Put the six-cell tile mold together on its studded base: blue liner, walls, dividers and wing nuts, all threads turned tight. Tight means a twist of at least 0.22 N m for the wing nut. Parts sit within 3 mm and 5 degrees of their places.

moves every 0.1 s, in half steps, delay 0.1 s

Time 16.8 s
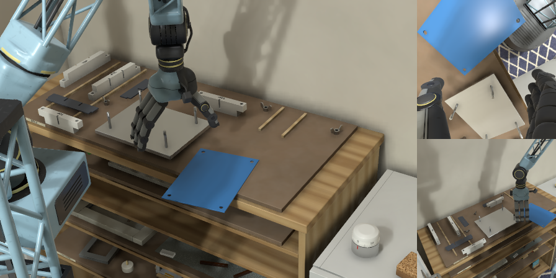C533 R468730614498600500405498470152t500399671i530599673m500599673r470599673e466566550

R544532384499566499500
R544532384500566500500
R545532382499566501500
R542530391499562501500
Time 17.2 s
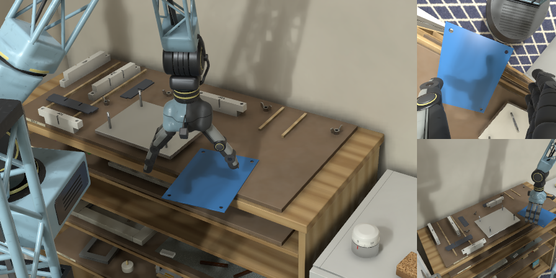C533 R477737590498600501402497519152t500398671i530599673m500599673r470599673e465563543

R525520432497538500500
R507506475499514499500
R500500500
hold
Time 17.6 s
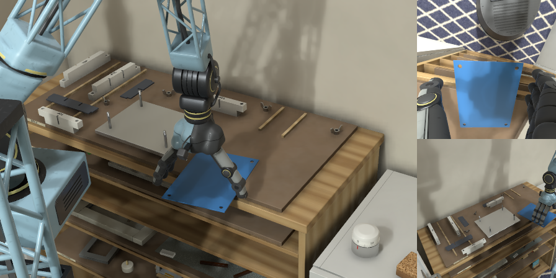C533 R482740578498600502409497542152t500398671i530599673m500599673r470599673e467563539

R501502501
R497520505
R493536507
R494540505
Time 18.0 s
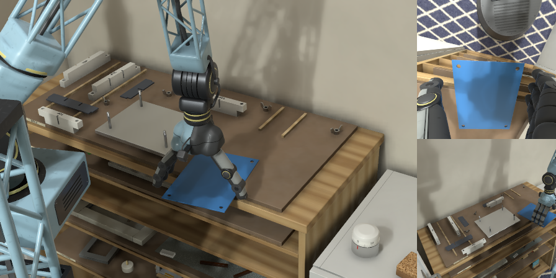C533 R482743578498600501409497541152t500398671i530599673m500599673r470599673e467564541

R497532503
R499526499
R499526499
R500516500
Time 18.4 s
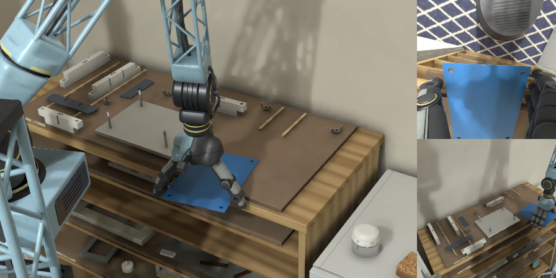C533 R481750578498600501409497541152t500398671i530599673m500599673r470599673e470569549

hold
hold
Rt500503502i500497502m500497502r500497502
Rt500506504i500493504m500493504r500493504
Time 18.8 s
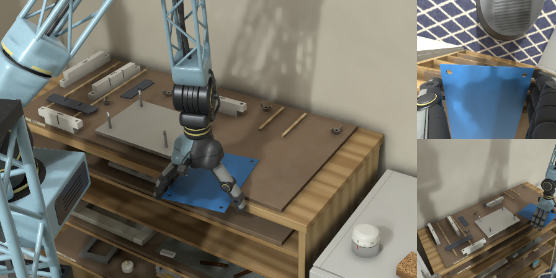C533 R481751578498600501409497541152t500399671i530599673m500599673r470599673e471570551

Rt500509505
Rt500506503i500493503m500493503r500493503
Rt500501500i500498500m500498500r500499500
Rt500509504i500494502m500494502r500494502
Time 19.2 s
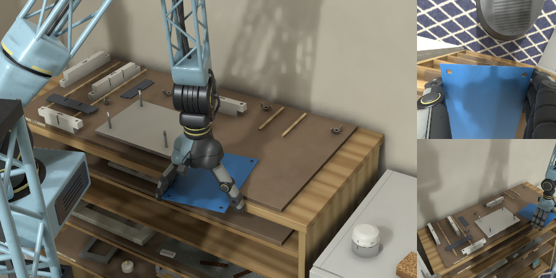C533 R481751579498600501409498541152t500404674i530593677m500593677r470593677e471570551

Rt500521508i500490504m500490504r500489504
Rt500529510i500485506m500485506r500485506
Rt500527509i500486505m500486505
Rt500528509i500484506m500483506r500483506
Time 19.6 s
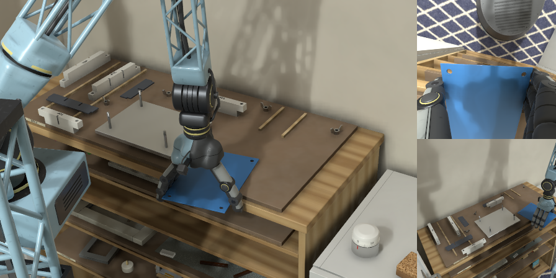C533 R481751579498600501409498541152t500406675i530591677m500591677r470591677e470570552

R500502500t500529509
hold
hold
R500496500
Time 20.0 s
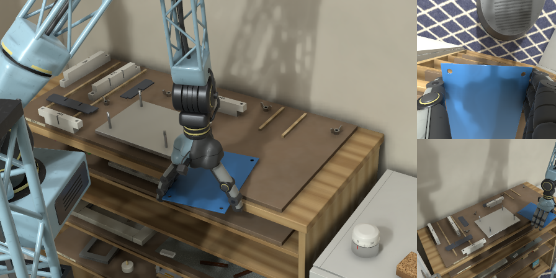C533 R481751579498600501409498541152t500407675i530591678m500591678r470591677e470570552

R500492500
R500484500
R500480503
R500484503
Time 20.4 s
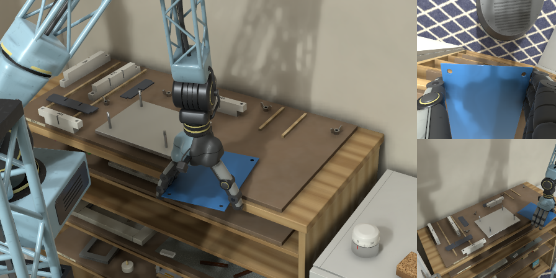C533 R481749579498600501409498541152t500407675i530591678m500591677r470591678e470569550

Rt500527509
hold
hold
R500488500
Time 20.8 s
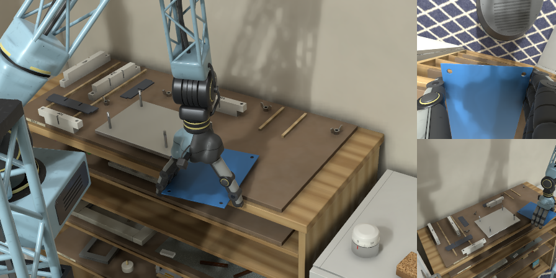C533 R481748579498600501409498541152t500406675i530591678m500591678r470591678e469568548

R500474500m500485505r500484505
R499458499t500526508i500485505r500485505
R499448499
R500438503t500525508i500486505m500486505r500486505
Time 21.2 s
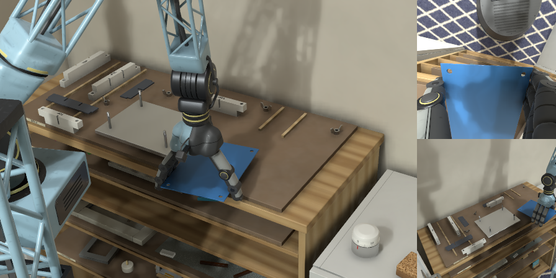C533 R481742579498600501409498541152t500406675i530591678m500591678r470591678e467564543

R498430507500498500500t500523508m500487505
R493434519500490500500t500521507i500488504m500488504r500488504
R488444535500480500500t500519507i500489504m500489504
R482462556500468500500r500489504
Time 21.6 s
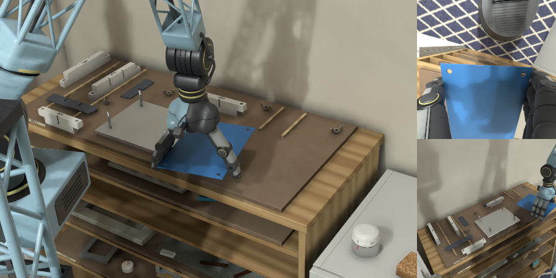C533 R480728581498600501407498537152t500406675i530591678m500591678r470591678e459556534

R476476572500458500500t500518507i500490504m500490504r500490504
R469490583499450501500
R466498591500446500500t500517507i500491504r500490504
R466502594500444500500t500518507i500490504
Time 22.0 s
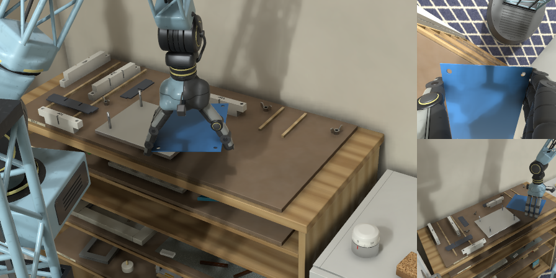C533 R475723597498600499400498505152t500405674i530591678m500591678r470591678e458556536

R466500594500444500500
R467500596500444500500t500522508i500488504m500488504r500488504e531534542
R467500596501444501500t500525508i500487504m500487504r500487504e531538544
R467500596501444501500e528538547
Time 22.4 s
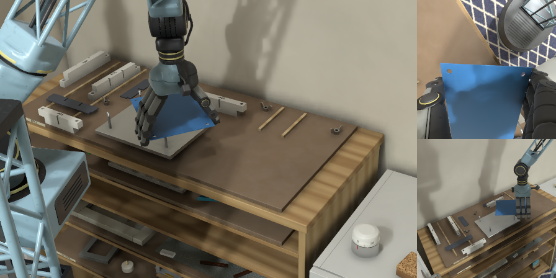C533 R468724617499600498407498464152t500405674i530591678m500591678r470591678e463562546

R466500594500446500500e524540551
R465502590500448500500t500522508i500488504m500488504
R471508585501450501500t500520507i500489504m500489504r500489504
R474516574501458501500t500518507i500490504m500490504r500490504
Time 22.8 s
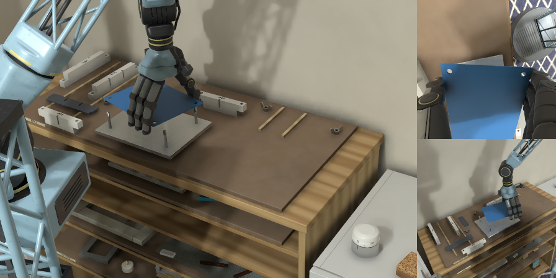C533 R460724637500600496428497431152t500406675i530591678m500591678r470591678e469571557

R479524558500468500500t500517507i500491504m500491504
R487518533501482499500r500490504
R495506510503494500500t500519507m500490504
R500498497i500490504m500489504
